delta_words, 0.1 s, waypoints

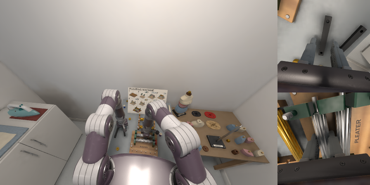R 66 872 335, 0 100 0, -10 0 -99, 26. L -146 867 406, 0 100 0, -97 0 -25, 36. Base. Camera 920, 0 69 72, 100 0 0

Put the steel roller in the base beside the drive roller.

R down 1 tipaway 1 open 10 L right 0 tipaway 0 B499500500
